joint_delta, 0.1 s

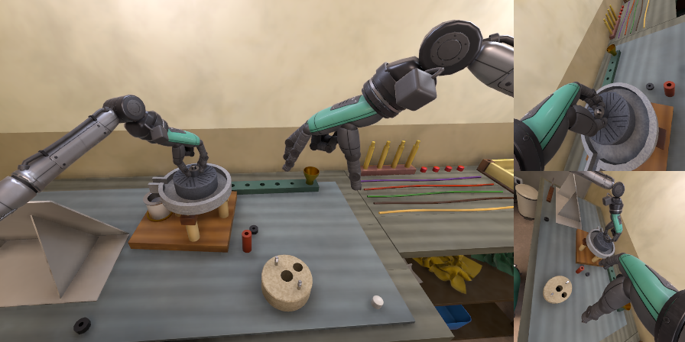R joints 98 62 -72 115 101 -71 -1, 448 -138 328, 0 0 -100, 57 82 0, 96, tips 16 -12 123, 24 106 124, 7 106 126, -10 40 66, -21 39 59. L joints 76 30 -55 65 79 -68 -24, 653 127 204, 3 -3 -100, -64 77 -5, 17, tips 14 -33 124, 24 -65 125, 5 -64 125, -10 -43 56, -22 -42 51. Torso joints 279. Base. Head -4 29. Camera 132 -6 551, 82 -6 -56, -7 -100 1

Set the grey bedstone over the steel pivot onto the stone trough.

R468509489521482530488500t500500501i500500500m500500500r500500500l501500499 L500500500500500499500499t500501500i500499500m500499500r500501500l500500500 B500500500 E500501
